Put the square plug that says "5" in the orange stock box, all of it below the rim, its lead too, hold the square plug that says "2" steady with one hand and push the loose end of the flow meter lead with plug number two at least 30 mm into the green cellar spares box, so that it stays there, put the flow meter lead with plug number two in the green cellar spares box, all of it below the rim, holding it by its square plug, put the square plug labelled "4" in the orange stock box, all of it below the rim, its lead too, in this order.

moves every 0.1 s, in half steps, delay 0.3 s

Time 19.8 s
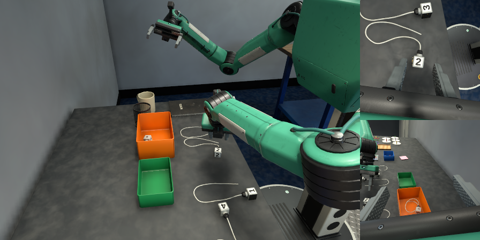C533 R481565500480520404406470513110e567611555 L533635427511587548597500477044e560566316

L505564503500496502500
L505568505500496502500
L503558505500496500500
L503546505
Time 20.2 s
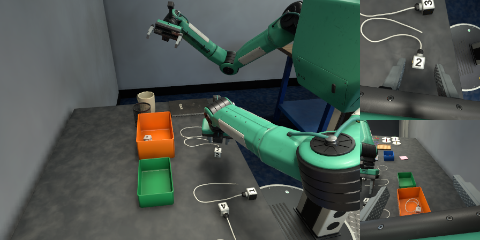C533 R481565500480520404406470513110e567611555 L533642427511587548598500479050e560568317

L503536505
L503530505
L504516503
L504504501
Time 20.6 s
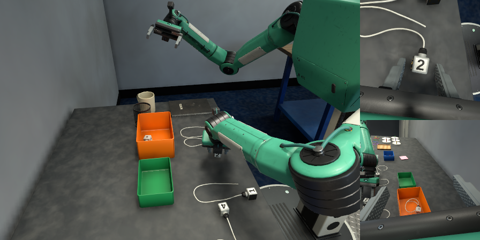C533 R481566500480520404406470513110e567611555 L534655429510587548598499481050e560575320

hold
L502498498500500500460
L502498498500500500460
L502498498500500500461
hold
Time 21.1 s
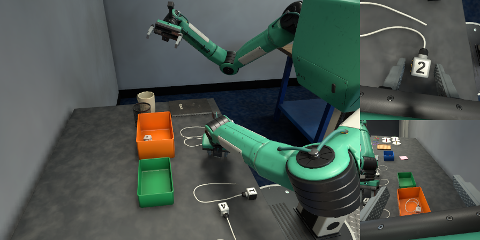C533 R481566500480520404406470513110e567611555 L534658429509587548598500481050e560578321

hold
hold
L501488496
L501476494
L502462490500498502500
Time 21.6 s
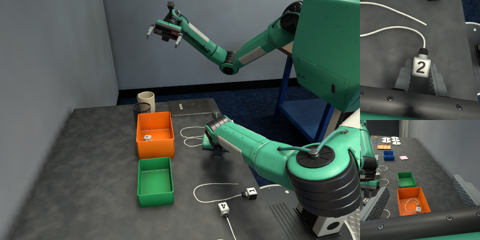C533 R481566500480520404406470513110e567611555 L534658429510587547598500481026e560578321

L503450486500496500500
L502436480500494500500
L501428474500494500500
L500416469500492500500e511448466
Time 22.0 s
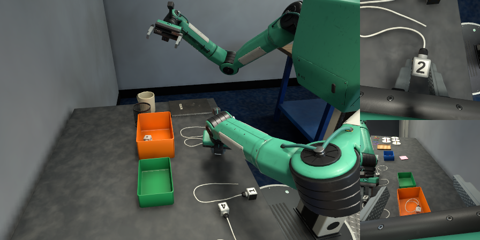C533 R481566500480520404406470513110e567611555 L534652428508588547598500482026e560576320

L497404467500488500500e516444460
L495400462500484500500e520442461
L494402460500482500500e524444462
L490402459500480500500e528448461
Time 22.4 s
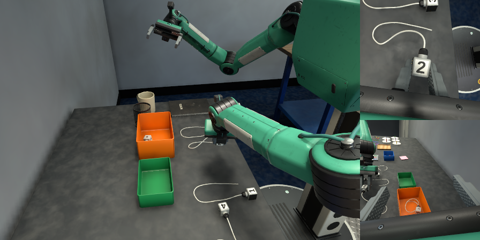C533 R481566499480520404406470513110e567611555 L533636422506588548599500488026e563566313

L488402461500478500500e527448467
L486402460500474500500e527448467
L484404460500472500500e531448470
L479408461500472500500e527452477
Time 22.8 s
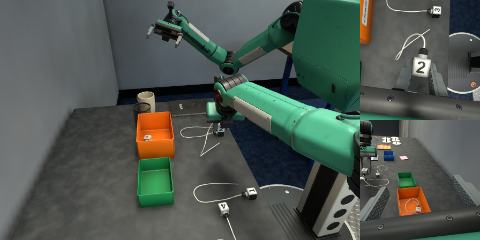C533 R481565500480520404406470513110e567611555 L531614414498588548600500502026e568554304

L473414462500470500500e524454482
L469424463500468500500
L464434464500466502500
L462446468500466502500
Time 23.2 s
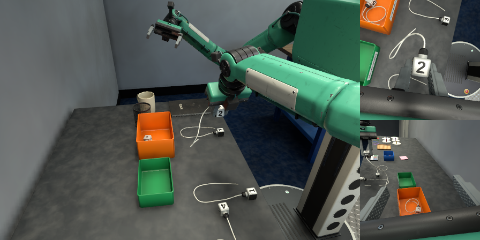C533 R481565499480520404406470513110e567611555 L527594406489588547597500523026e574543298

L457454471500466502500
L451466472500466502500
L448476475500466502500
L451486478498468502500
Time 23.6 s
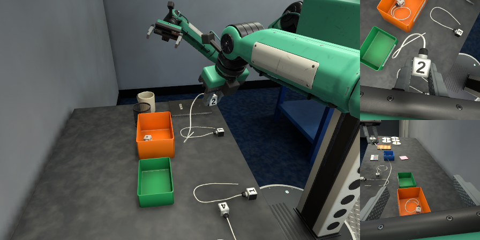C533 R481565499480520404406470513110e567611555 L518581398477588542589501546026e578535295

L457490481498472502500e487482516
L464492485500476502500
L472494488500482500500
L478496489500486500500
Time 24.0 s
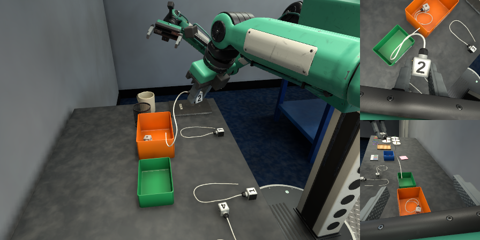C533 R481566499480520404406470513110e567611555 L507577393467588535575502566026e578531297

L487496493500490502500
L495496495500494502500
hold
hold
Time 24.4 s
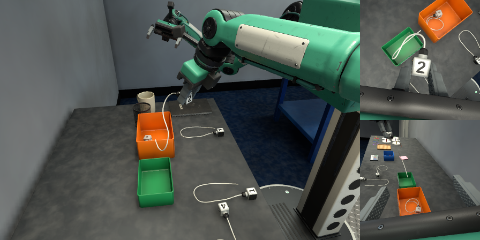C533 R481566499480520404406470513110e567611555 L501576391463588530566502575026e576529299

hold
hold
hold
hold
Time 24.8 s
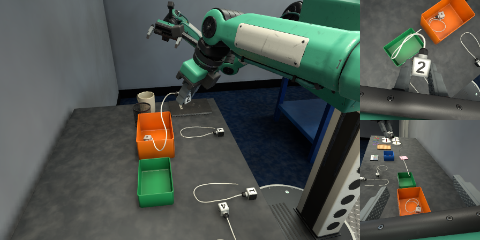C533 R481565499480520404406470513110e567611555 L500576391462588529564502577026e576529299

hold
hold
hold
hold
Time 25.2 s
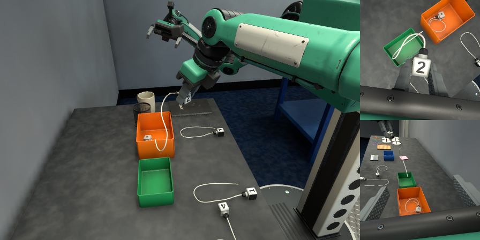C533 R481566500480520404406470513110e567611555 L500576391462588529564502577026e576529299

hold
R503514476507500497460 L500504498500504500500
R502532449515502495460 L498510498502508500500
R500548429522502494460 L497518495502510500500
R502554419524502493462 L497524493500514502500
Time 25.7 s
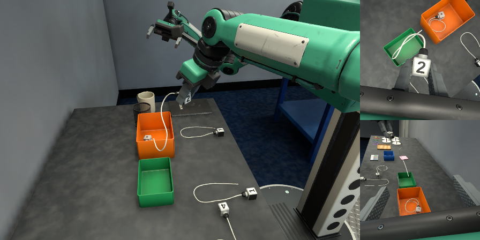C533 R481566499480520404406470513110e567611555 L500576391462588530565502576026e576529299

R501560414526502491500 L497532495500516502500
R502560413528502491500e474500476 L495538497500518500500
R502560413528502491500e468500469 L493548494500518500500
R501560414526502491500e466500467 L495552495502518502500
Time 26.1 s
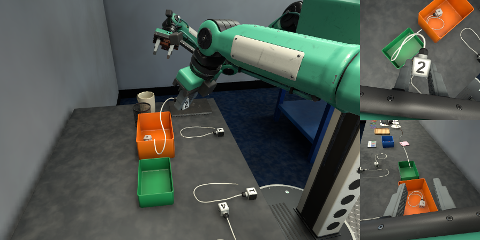C533 R481577484481536409404473510045e566611554 L499581390464587533571503570026e576532298

R503560415526502491500e463498462 L497554495502514502500
R503558415528504491500e460498455 L499552494500510500500
R503558415528504491500e457498448 L499548494500508500500
R501558414526502491500e457498440 L501546494
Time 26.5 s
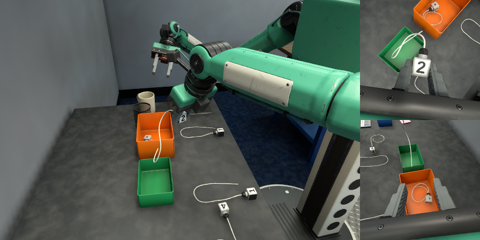C533 R480591465483555418403478506045e560611548 L497591389469587538580503560026e575538298

R501558416526502491500e458498434 L501540494
R503558417528502491500 L504534493
R503558417528502491500 L504526493
R502556419526502491500 L503518495
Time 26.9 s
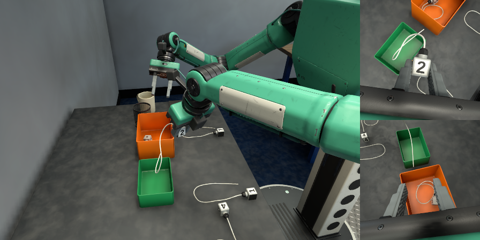C533 R480604447486572432401485504045e551610538 L497602388470587539582503557026e575544297

R502556419526504493500 L503512495
R500556418524504495500 L503508496
R499552424517502495500e478498416
R496548430513500497500e487502422
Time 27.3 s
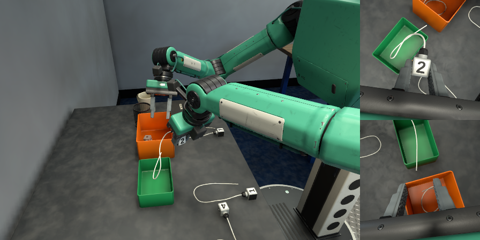C533 R479617429490585448400491503045e543609523 L497608387470587539582503557026e575547297

R496546432507500497500
R493544435
R492536447
R496526460
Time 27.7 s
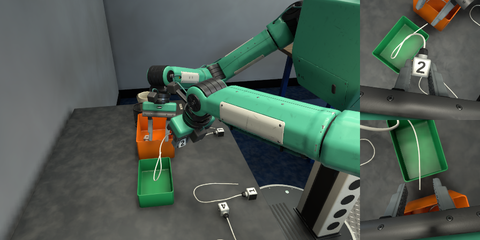C533 R478629413493591459400494503045e538608506 L497609386470587539582503557026e575548297

R498512479
R501502494
hold
hold
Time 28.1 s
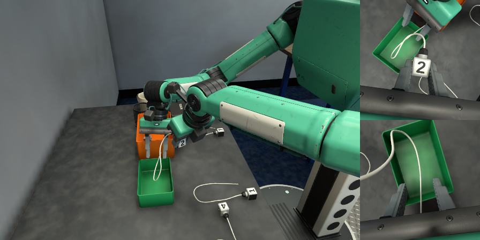C533 R477636402494591459400495504045e537608495 L497609386470587539582503557026e575548297

hold
hold
hold
R503496505 L501498504
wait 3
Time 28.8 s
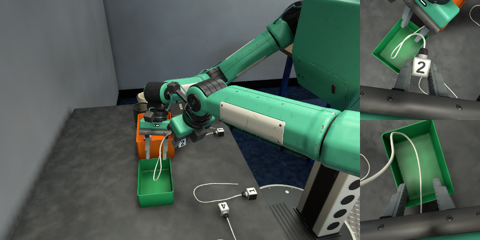C533 R477636401493591459400494504045e537609495 L497609386470587539582503557026e575548297

R502522502505502497484
R502544502509502496500
R504552503509502496500
R503544505507502495500
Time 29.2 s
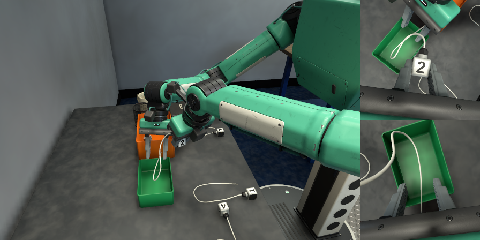C533 R477636402493591459400494504045e537609495 L497609387470587539582503557026e575548297

R501526504505502497500
L504498503
hold
R502498502500500500472
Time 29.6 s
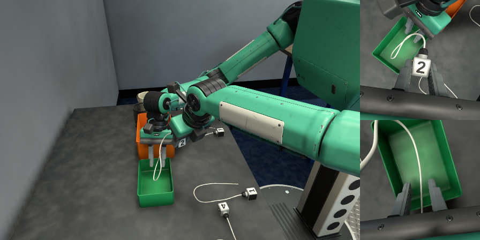C533 R477646402496594465400498505029e538609493 L497609386470587539582503557026e575548297

R502498502
hold
hold
hold
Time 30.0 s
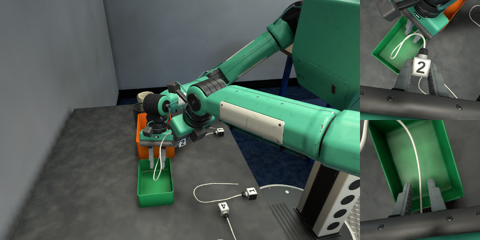C533 R477647402497594466400498506016e538609492 L497609387470587539582503557026e575548297

hold
hold
R509484498485494501500
R514472491473490501500e515520515
R509472475470488498500e515518499
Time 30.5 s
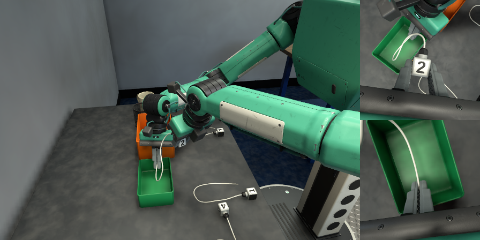C533 R477647402497594466400498506002e538609492 L497609387470587539582503557026e575548297

R501478457470488498500
R493492445472488498500
R490506447476490497500
R496526469482494498500
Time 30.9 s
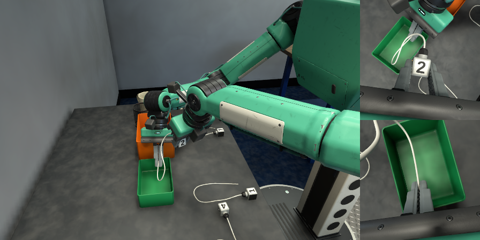C533 R478643399499588452400499500002e540612494 L497609387470587539582503557026e575548297

R502540490488496500500
R504546503490496500500
R503538505492496500500
R504522503
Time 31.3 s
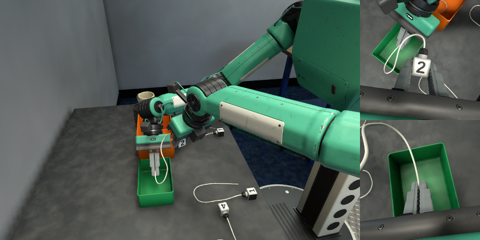C533 R476645389505578438400500492002e541613488 L497609386470587539582503557026e575548297

hold
hold
hold
R502498502500500500526
